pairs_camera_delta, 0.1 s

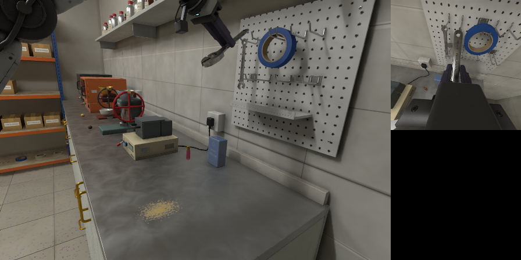R 92 -253 585, 62 39 68, 64 25 -73, 20. Camera 374, 4 -96 -27

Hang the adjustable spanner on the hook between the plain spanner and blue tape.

position x=+8 y=-17 z=-1 rotation rx=+0.9 ry=+0.0 rz=-1.7 grip=-20
